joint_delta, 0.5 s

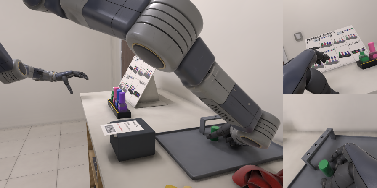R joints 96 67 -123 41 -2 53 131, 387 -574 865, 44 68 -58, 82 -57 -5, 28, tips 15 17 124, 15 77 125, 6 43 74, -10 40 66, -21 39 59. L joints 16 43 25 35 65 -91 -84, 604 198 929, 16 -73 -66, -57 48 -66, 96, tips 15 12 123, 21 -106 124, 4 -106 125, -13 -107 122, -28 -104 102. Torso joints 654. Base. Camera -263 -584 1149, 89 39 -24, 41 -91 1

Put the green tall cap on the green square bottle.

R554683411852487072604519t500488500i500512500m500500500r500500500l500500500 L501502500496499501499500 B500500500
